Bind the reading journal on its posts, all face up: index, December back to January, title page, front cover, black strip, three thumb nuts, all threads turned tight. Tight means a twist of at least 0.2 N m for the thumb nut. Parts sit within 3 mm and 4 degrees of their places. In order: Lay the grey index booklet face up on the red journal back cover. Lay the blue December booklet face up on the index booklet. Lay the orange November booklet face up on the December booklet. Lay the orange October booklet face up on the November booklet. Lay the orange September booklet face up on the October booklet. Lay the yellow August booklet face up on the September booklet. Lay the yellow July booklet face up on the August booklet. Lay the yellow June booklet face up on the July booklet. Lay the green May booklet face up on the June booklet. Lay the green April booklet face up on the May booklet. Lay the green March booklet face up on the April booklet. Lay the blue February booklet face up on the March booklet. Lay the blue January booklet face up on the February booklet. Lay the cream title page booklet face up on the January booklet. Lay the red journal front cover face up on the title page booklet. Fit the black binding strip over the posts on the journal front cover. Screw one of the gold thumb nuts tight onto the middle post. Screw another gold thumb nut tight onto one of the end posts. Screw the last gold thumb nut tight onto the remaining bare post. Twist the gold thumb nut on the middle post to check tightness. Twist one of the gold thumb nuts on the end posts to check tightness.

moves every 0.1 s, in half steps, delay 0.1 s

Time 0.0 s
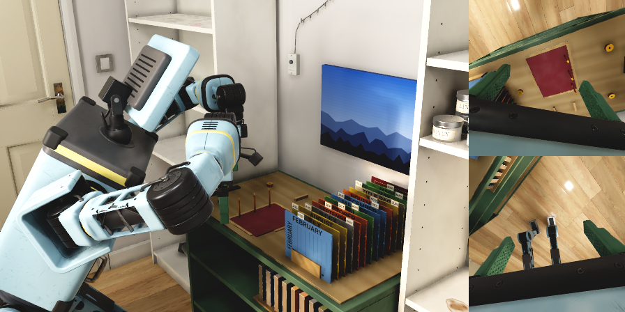C520 R491641534501600500503500400110e474598460 L496645625500600500496500600110e456602690

hold
R500496500e504506501 L500496500e503506501
R500486500e511516503 L500486500e511514501
R500472500e514514506 L500474500e513514500
R500462500499500498500e513506508 L500462500e513506496
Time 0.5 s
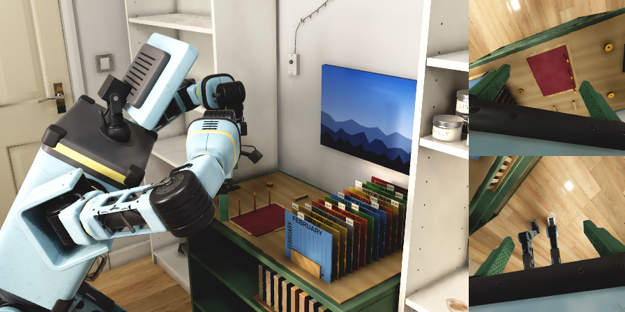C520 R491637534501600500503500400110e476601461 L496642625500600500496500600110e458604690

R500458500e511500509 L498456501e511498494
R498462501e509492508 L498462501e507492496
R500462500e504484507 L500462500499500498500e505484496
R500464500e502480506 L500464500e503480497
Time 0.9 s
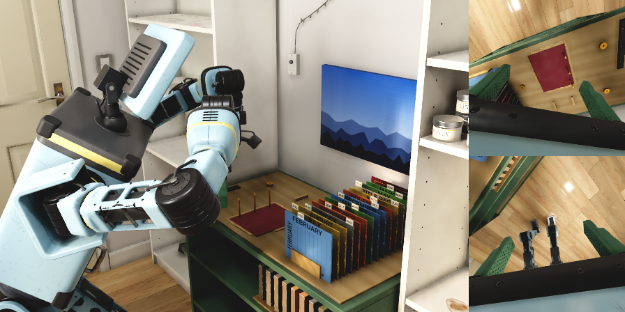C520 R491628534502600500503499400110e478599462 L496632625501600500496500600110e460602689

R500458500e502478506 L500458500e505476494
R500454500e500472506 L500454500e504472492
R500454500e499470504 L500454500e502468493
R498454501499500498500e497468505 L500454500e499468492
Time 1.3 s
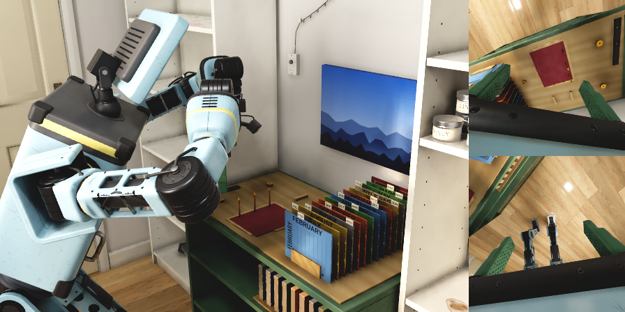C520 R491617534502600499503499400110e478593464 L496621625501600500496500600110e460596687

R498458501e495468504 L500458500e498468494
R500464500e495474504 L500464500e498472494
R500464500e493474504 L498464501e496472495
R500458500e491466505 L498458501e494466494
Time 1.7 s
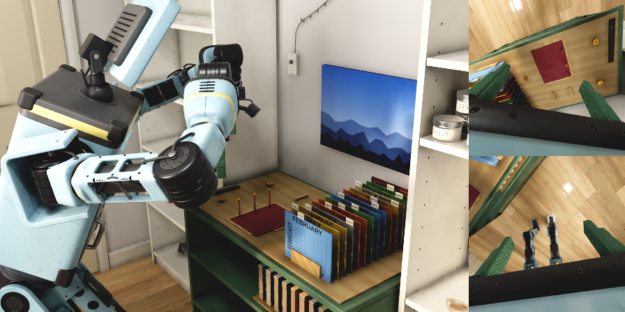C520 R490609534502600499503499400110e477586465 L496613625501600500496500600110e460589686

R500458500e489468506 L500460500e493468492
R500462500e487470506 L499464498e493470490
R502472499e484472503 L502470499e489470491
R502484499501500502500e487484504 L503484501501500502500e491482492
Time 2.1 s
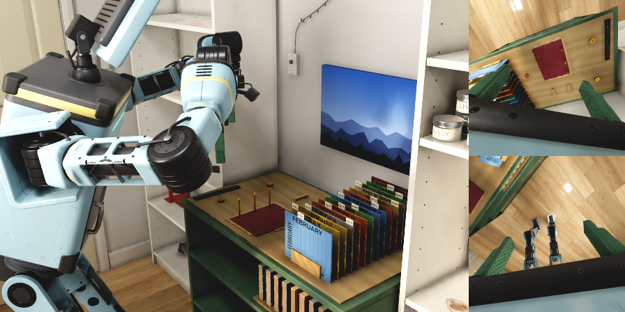C520 R491600534502600499503499400110e474579466 L496604625501600500496500600110e458582684

R503500501501500504500e495504506 L502502499e498502492
R503506501e501512504 L502506499501500502500e503512495
hold
hold
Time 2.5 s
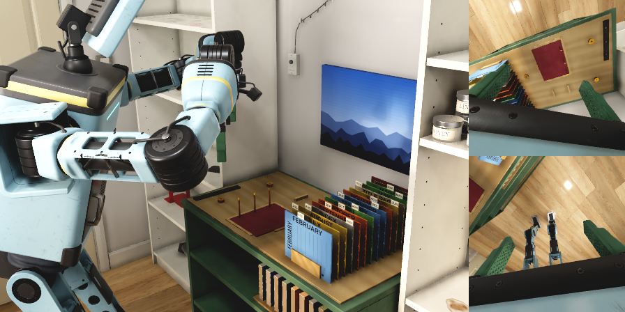C520 R491602534500600500503500400110e473580467 L496606625500600500496500600110e458583683

hold
hold
hold
R498500501500502500500
R496502501503504501500
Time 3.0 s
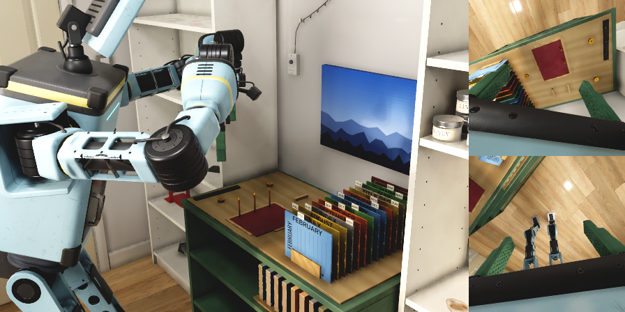C520 R491601534501600500503500400110e473580467 L496605625500600500496500600110e458583683

R494504502504506505500
R492506502504508507500e502518499
R491510505506508506500e502524499 L500500500
R489512506509510508500e499526496
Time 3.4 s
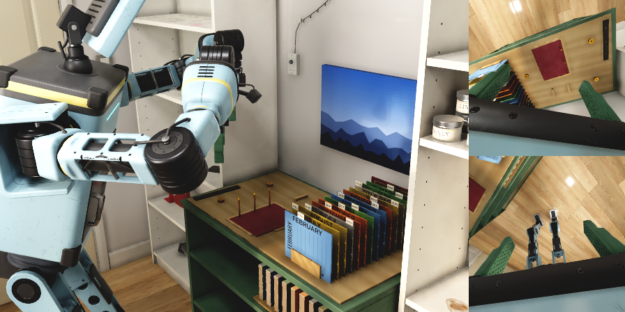C520 R490603535497600503498503400110e473584466 L496605625500600501496499600110e458583683

R487510504509514510500e498526494
R485514505508516512500e498530494
R483516505509518516500e496536495
R483514505512520517500e494538494
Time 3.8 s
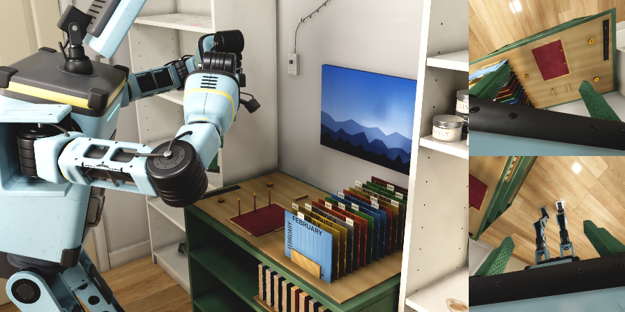C520 R487606536489599510487509401110e473590465 L496605625500600501496499600110e458583683

R481518506512522517500e491542492
R478518505510524520500e491546492
R477516505511526522500e489546493
R476518503510528526500e485550492
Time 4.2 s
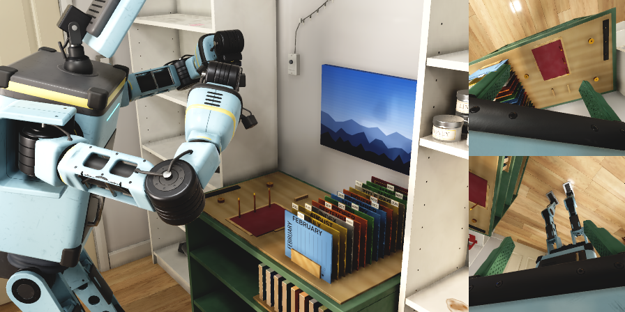C520 R482609537478595522468514406110e471600464 L496605625500600500496500600110e458583683

R475516502511528528500e482552491
R475516500510530531500e478554490
R472518498508534533500e475558489
R472512496506534534500e471556488
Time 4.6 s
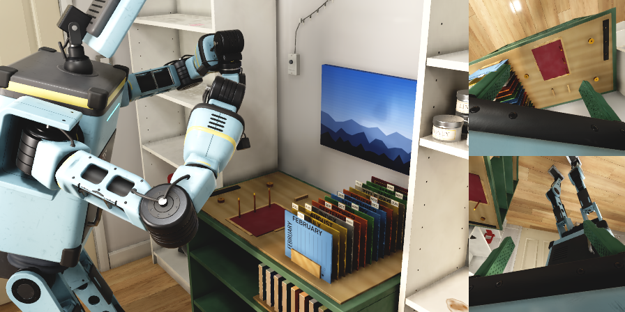C520 R477613538465587535445511417110e466612461 L496605625500600501496500600110e458583683

R471514495505534536500e467558489
R473512494504536539500e463556489
R474512489503536543500e458556486
R472512486502538546500e453556485
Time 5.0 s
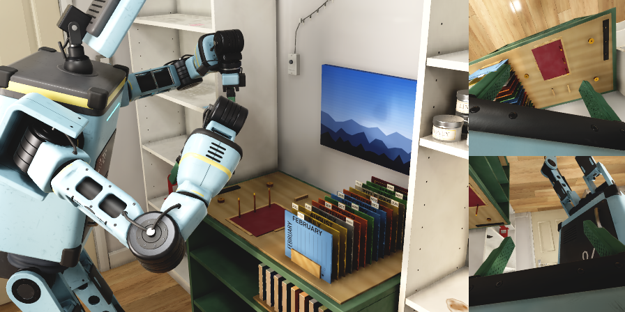C520 R470617536452571551422492438110e458624459 L496605625500600500496500600110e458583683

R472510484500538546500e449554485
R472510484499536549500e445552486
R473508481497536551500e441548487
R474508477494536554500e436544484
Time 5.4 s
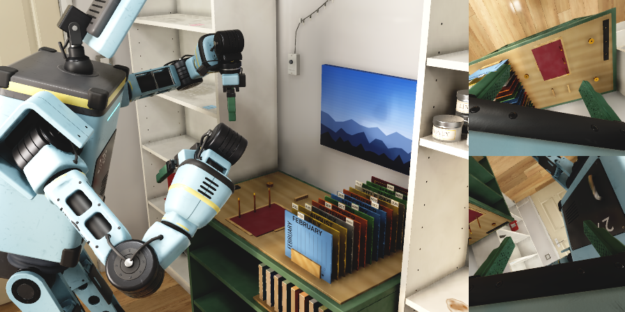C520 R464619532446553566416461462110e446636455 L496605625500600500496500600110e458583683

R473508475492534555500e434540483
R473506473493532557500e430536484
R472506471491532557500e428532485
R473506469489530558500e426526484
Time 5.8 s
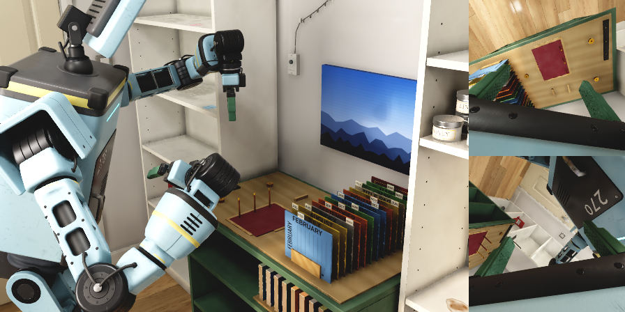C520 R459620527445536576430431482110e431643451 L496605625500600500496500600110e458583683

R473504469490528560500e424522484
R473502469490528560500e424516484
R473504467488526562500e421510483
R473502467488524561500e424504484
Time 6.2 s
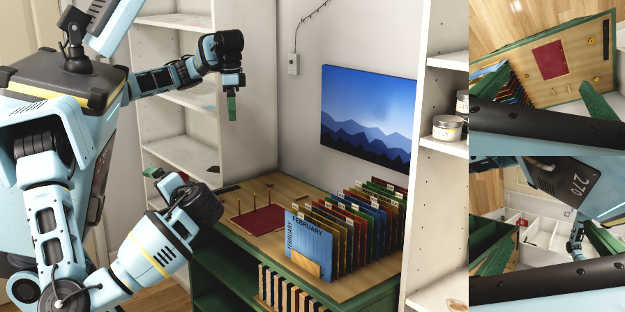C520 R452621519452517586472404503110e413647448 L496605625500600500496500600110e458583683

R473500469486522561500e424498486
R473500469486520563500e426496490
R475502468488520562500e427494494
R477504467488520562500e424496497
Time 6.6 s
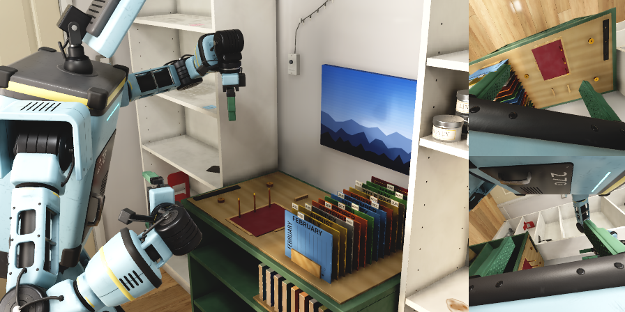C520 R447622512460507592514402513110e397646445 L496605625500600500496500600110e458583683

R478506469490522562500e424496505
R480512469490522560500e422498512
R478516465490524560500e421498521
R478522463490526562500e417498528
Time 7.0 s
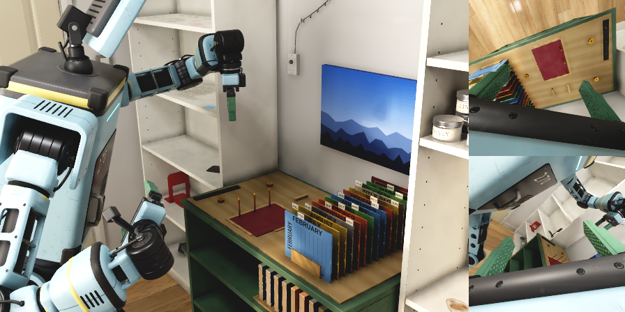C520 R443624505476499597559421514110e379646447 L496605625500600500496500600110e458583683

R475528462490528562500e415496535
R472532458491532564500e411492543
R467532456493534563500e412486547
R460534454493534565500e415480548
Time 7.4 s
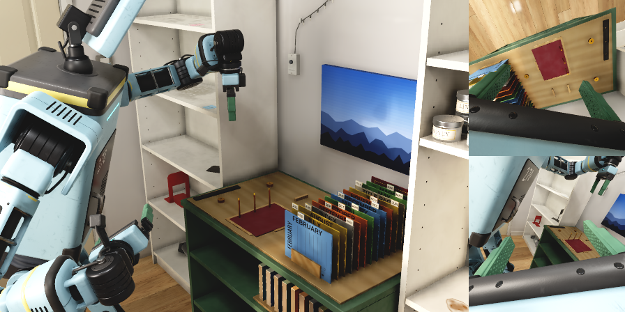C520 R437630496500500600591458500110e360644456 L496605625500600500496500600110e458583683

R456534455495534564500e420476551
R452530454495534563500e421468550
R448526456496532560500e429464548
R445524459497532558500e435460548
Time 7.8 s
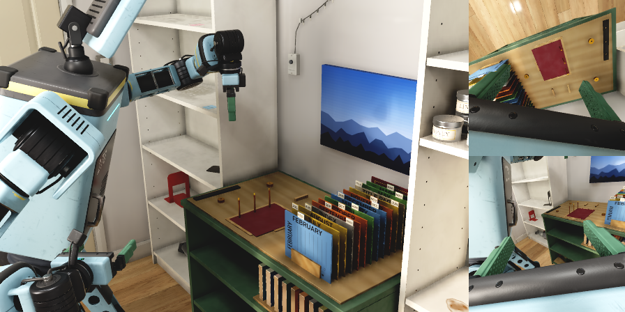C520 R427637486524510597597504476110e342637467 L496605625500600500496500600110e458583683

R444520461497532556500e439456547
R442516464496532554500e449458545
R440512464497532551500e453456544
R444506468498530547500e458456540
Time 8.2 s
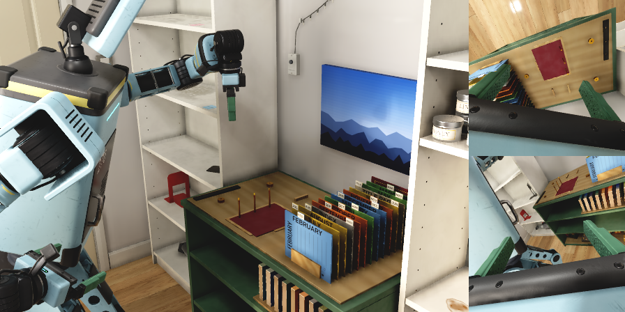C520 R412641476541528587574545450110e330627478 L496605625500600500496500600110e458583683

R445502473499528542500e464456539
R448500475499526538500e467456536
R451500478499524536500e474458529
R456496480498522532500e478466530
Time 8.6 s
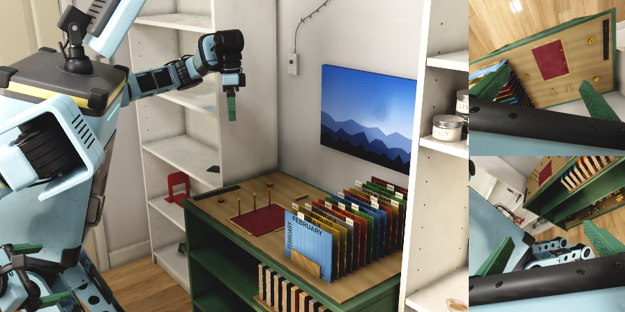C520 R401641470547542577546563437110e323618485 L496605625500600501496500600110e458583683

R462496485498520528500e483470526
R467494487499518523500e486472523
R471494488500514519500e489478518
R476496491498510513500
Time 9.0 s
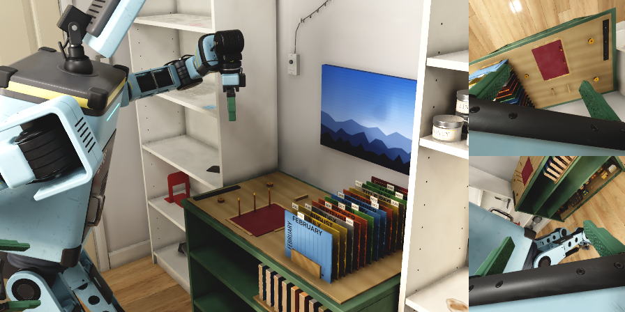C520 R394640468549551571527568432110e320612490 L496605625500600500496500600110e458583683

R484496495499508509500
R491498497500506506500
hold
hold
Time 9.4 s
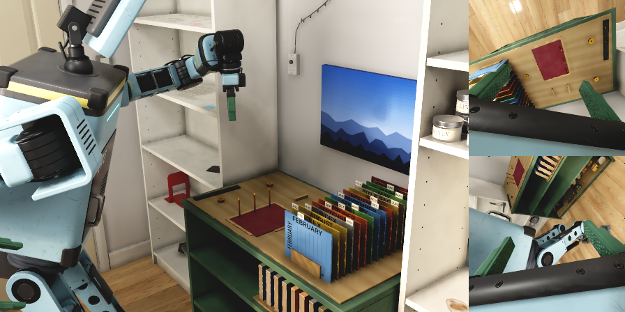C520 R391640467549555568518569430110e319609492 L496605625500600501496499600110e458583683

R500500500
B500500502
B501499507
B503499514
B505498522
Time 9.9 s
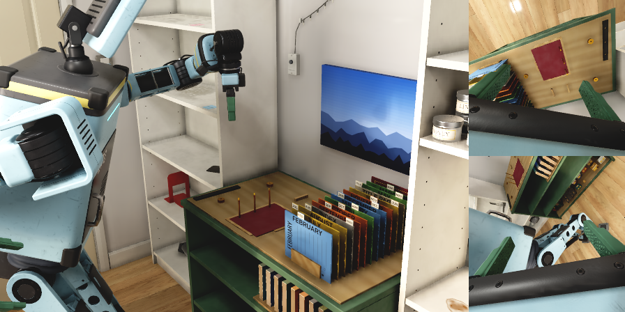C520 R392640466548555568519569431110e321609490 L495605627500600501495500600110e456583684

B506498529
B507497536
B509497542
B510497548
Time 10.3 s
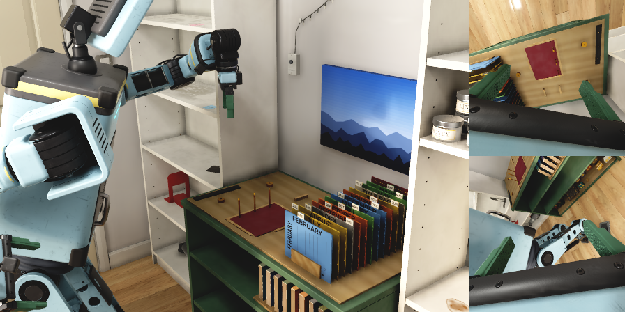C520 R404640466542555573526569433110e332609483 L492605636500600501486500599110e446583690

B511496554
B512495560
B513495565
B514495569
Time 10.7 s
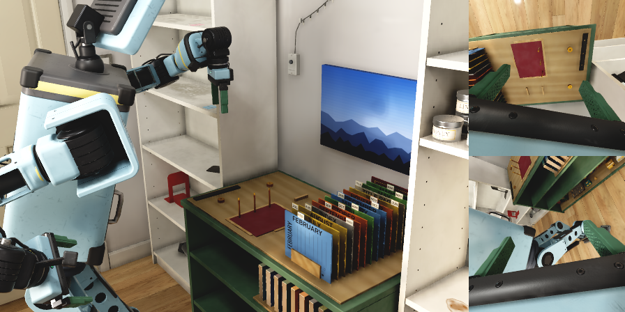C520 R426640469529555579537569438110e353609473 L484605651500600501469500595110e428583697

B515495573
B516495576
B517495578
B517495580
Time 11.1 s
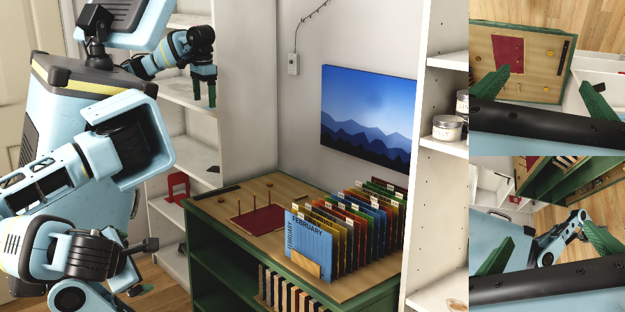C520 R454640479510555583550570448110e383609466 L469605669500600501448500586110e404583701

B517495582
B517494583
B517494584
B517495583
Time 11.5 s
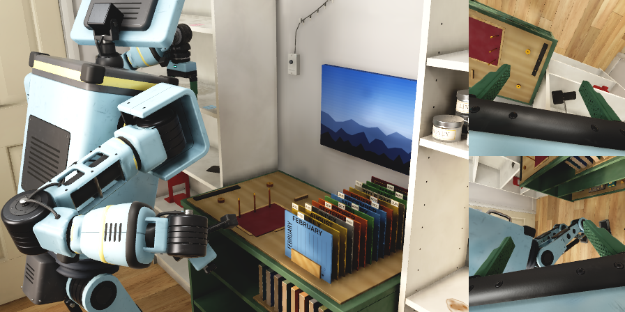C520 R484640499486555583562570464110e416609466 L446605686500600501427500568110e378583699

B517495582
B517494581
B516494578
B515495575
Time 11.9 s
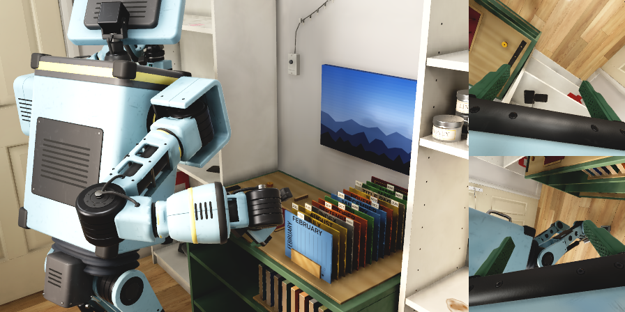C520 R505640523467555577569570481110e447609474 L422605695500600500412500548110e353583691

B515495572
B514496568
B513496563
B512496558
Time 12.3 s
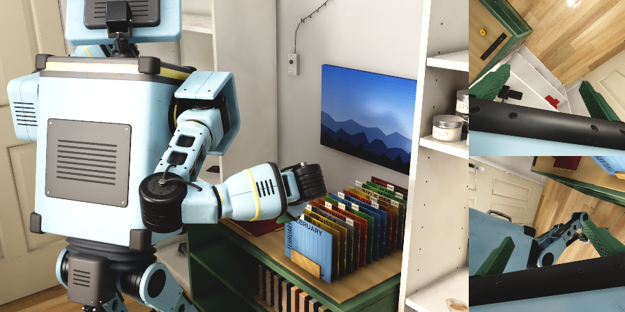C520 R517640544453555569572570494110e471609487 L403605698500600500405500531110e334583680

B511496552
B509496547
B508497541
B507498534
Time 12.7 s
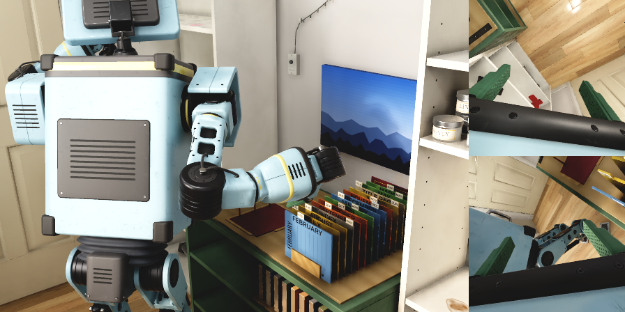C520 R524640565442555560572570506110e486609499 L386605697500600500401500514110e322583669

B506498527
B504498520
B502499514
hold
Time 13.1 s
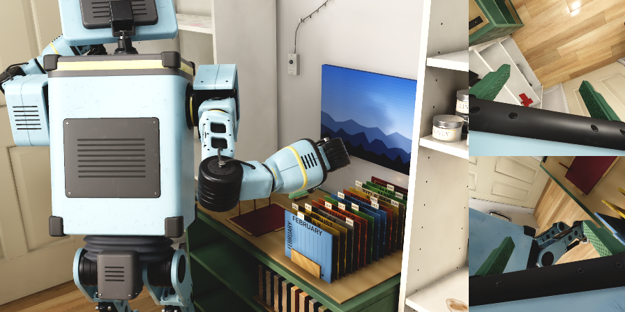C520 R525640573438555556571569510110e492609505 L379605696500600500400500508110e317583664

hold
hold
hold
hold
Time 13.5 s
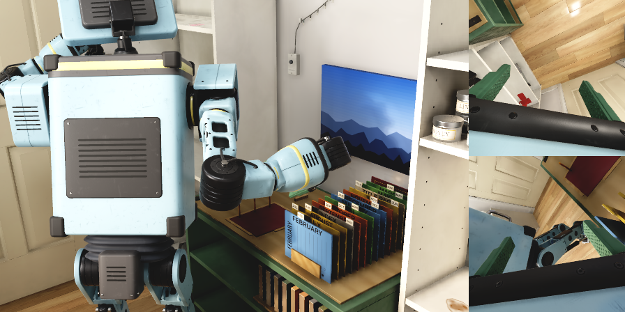C520 R525640573438555556571569511110e492609505 L379605696500600500400500507110e317583664

hold
hold
R513502494500496494460 L523512493495494497500e508490504
R525504488500492487460 L550526486492488496500e515478508
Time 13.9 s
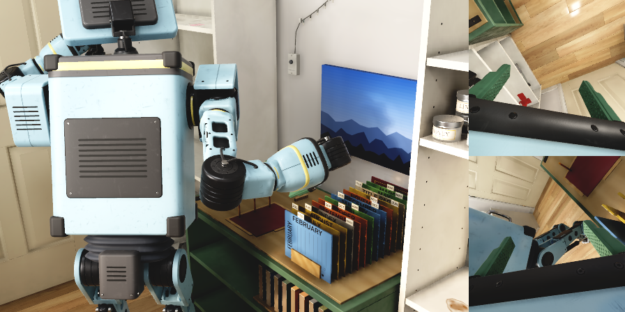C520 R526640573439556556572568511110e493609505 L380606695500600499400500506110e318582664

R537508484501490483460 L575536478487482493500e525470513
R541508483500488481460 L590544474485478492500e536482520
R543508482500486479460 L594546472484474490500e546504525
R543508482500486479460 L596548472482474491500e551522528
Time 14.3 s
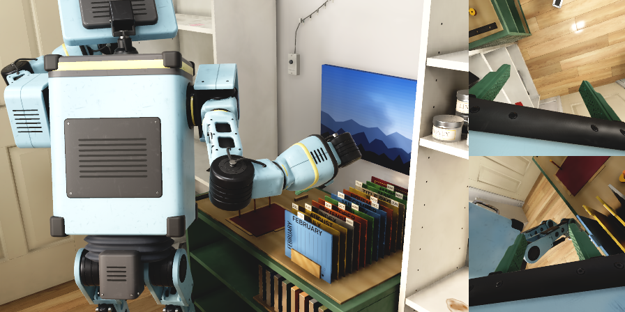C520 R536642569443565550581556520046e498610505 L401616689508599488401506487110e326579668

R543508484502488479460 L594546472482474489500
R542510487502488479500 L596548472482474489500
R542508487501486477500 L596546472482474489500
R543508489502486479500 L594546472482474491500
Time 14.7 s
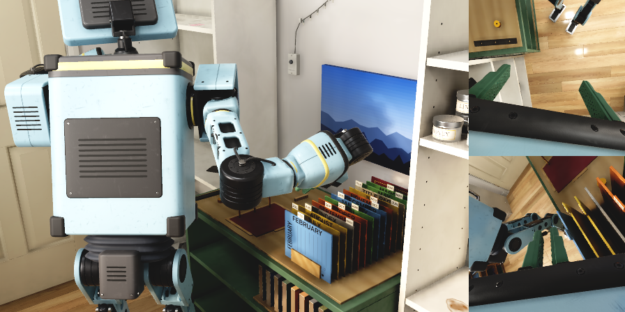C520 R545643566450573545586542529013e503610506 L422627683519595477406510466110e338586674

R543510491502488479500 L594546472482474491500
R543510491500488479500 L595546474484474488500
R544508492502488479500e521510508 L595546474484474488500e552536506
R542508495502488479500 L595546474482474489500
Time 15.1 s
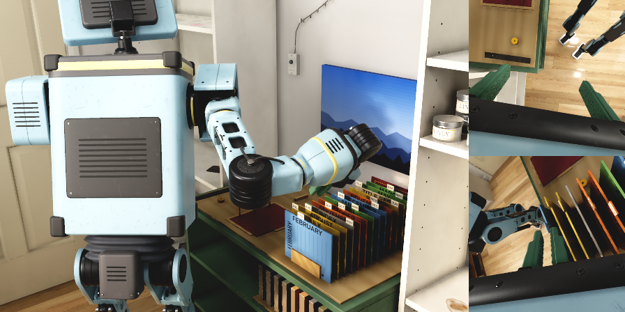C520 R553645564457579542589529536013e508611508 L440636678529591470414511449110e350595676

R543510497502488479500 L595544474482474491500
R542510495502488479500 L595546474482474491500
R540510494502488479500 L595544476484474488500
R537514490500486479500 L595546476484472488500
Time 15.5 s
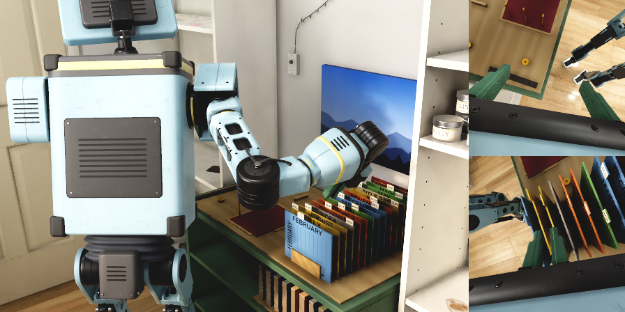C520 R563648563467586540588513546013e512612509 L464647672544583465429508430110e363604676

R534518487500484479500 L595546476484472490500
R531520486498486482500 L593544477484474490500
R527518485497486484500 L593544477484476490500
R519516488498488486500 L591544477484476490500
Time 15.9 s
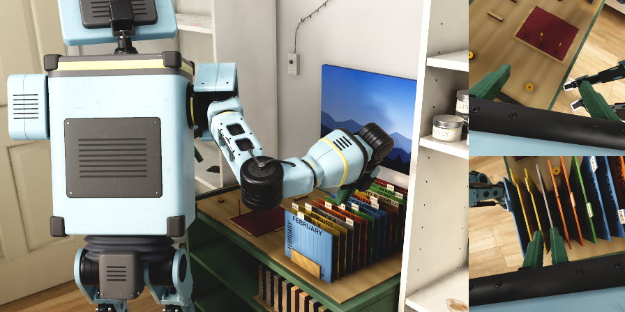C520 R569651560474590536584503554013e514613510 L482656667554576465442504419110e377614672

R510510493 L578538482487480492500
R503504497 L558530486492484494500
L532516494497490497500
hold
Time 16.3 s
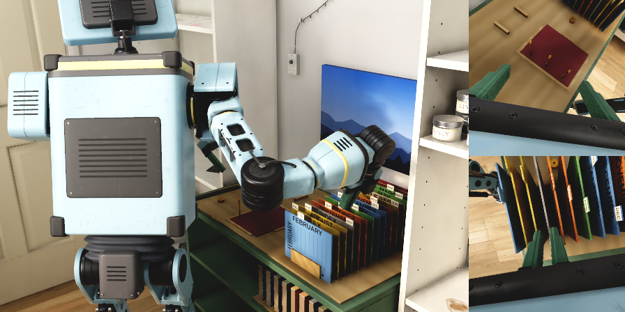C520 R571653559476591535583500556013e514613510 L495662664562571466452500412110e386619668

L499500503499500498500
hold
hold
R502536499e494526508
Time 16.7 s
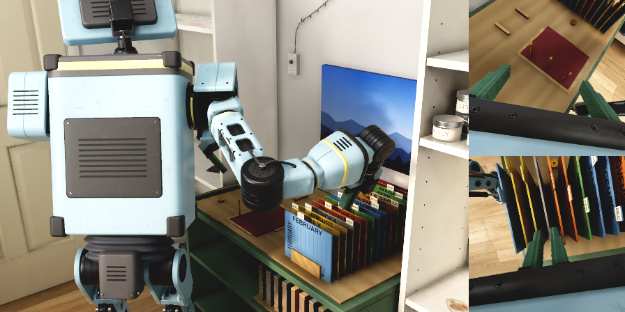C520 R571653559476591535583500556013e514613510 L495662664562570466452500412110e386620668

R504572499e492540513
R504584501
R504574499
R500556500
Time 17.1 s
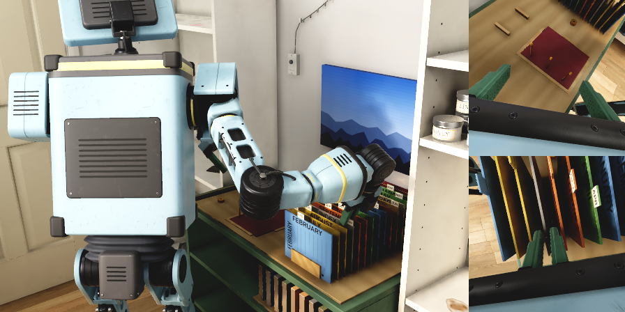C520 R571669559476590535583500556013e513621513 L495662664562570466452500412110e386620668

R500536500499500498487 L500500500
R500518500
hold
hold
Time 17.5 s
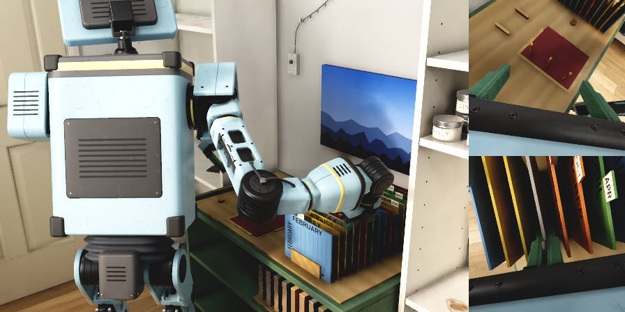C520 R571673559476591535583500556003e512622513 L495662664562570466452500412110e386620668

hold
Re502484493
Re508462485
Re509448481
R500504500500500500500e512448484
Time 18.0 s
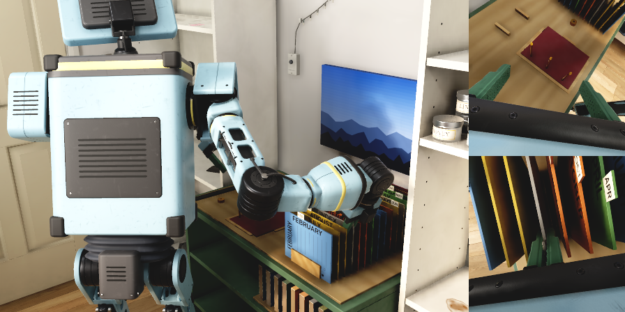C520 R571673559476591535583500556003e513616511 L495662664562570466452500412110e386620668

R501502502e510450486
R499480504e502478493
R497452509e492510501
R488418521506500505500e490514501
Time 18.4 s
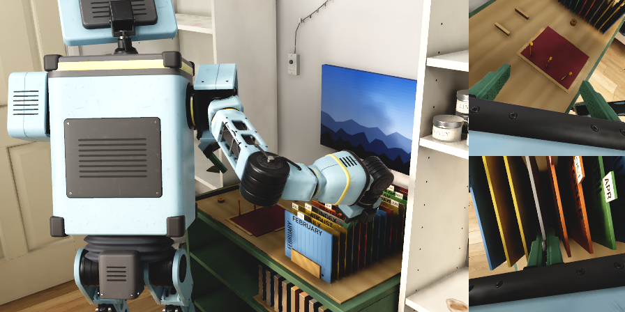C520 R571670560476591535583501556003e514611509 L495662664562570466452500412110e386620668

R477396534513502508500e495496497
R469394554519506519500e507500502
R465404568522512531500e522506510
R466422578523516539500e527508512
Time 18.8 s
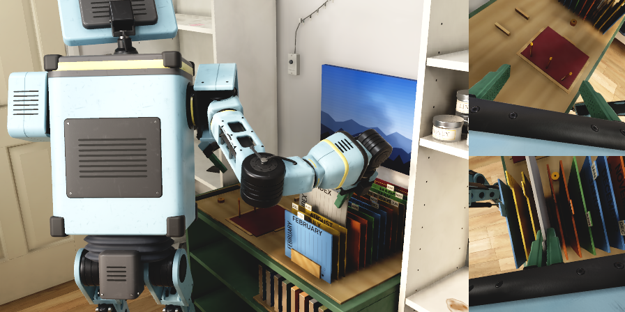C520 R565647570466582546585505552003e516611510 L495662664562570466452500412110e386620668

R468438584523518539500
R465454587521518540500
R461466584519518540500
R455478575517520541500
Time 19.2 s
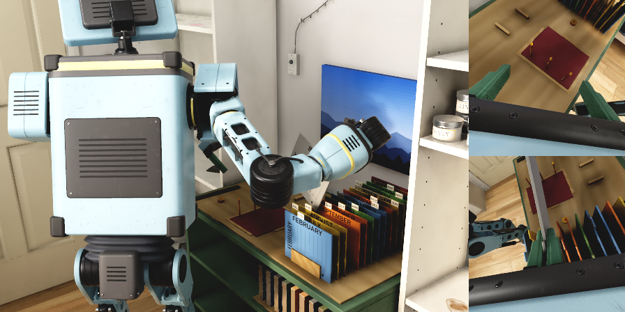C520 R558637586453564561587521544003e520614512 L495662664562570466452500412110e386620668

R446488568513520542500
R437494560511520543500e473536507
R431498555509518543500e464538505
R425504549508518544500e447536498
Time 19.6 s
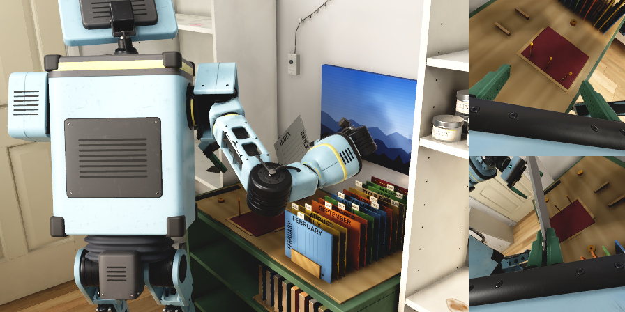C520 R546634601446542573582545534003e514621513 L495662664562570466452500412110e386620668

R419512542507520542500e430532497
R413518538505522542500e412528494
R412524534503524541500e403522497
R414528527500524540500e392514498
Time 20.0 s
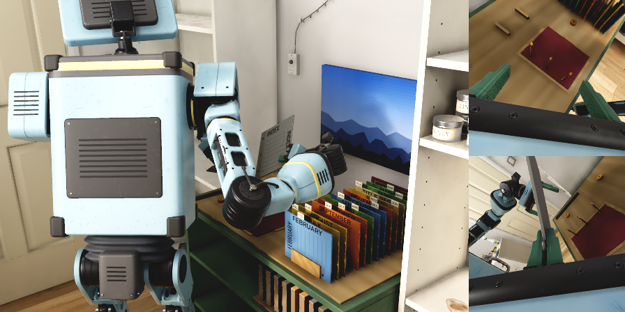C520 R528637610448521583568569525003e496627513 L495662664562570466452500412110e386620668

R419536522498526539500e391498499
R431542514495528537500e397484499
R444550507493528536500e416474499
R461564504493528536500e446470496
